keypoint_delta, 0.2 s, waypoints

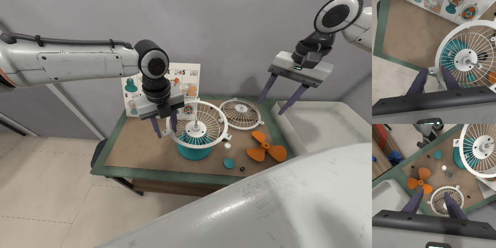R 314 316 340, 0 100 0, -73 0 69, 67. L -72 377 267, 1 100 0, 91 -1 42, 49. Base. Head -21 51. Camera 579, 0 78 63, 100 0 0

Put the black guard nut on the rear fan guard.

R491511502499500499499500499 L499481500 B500500500
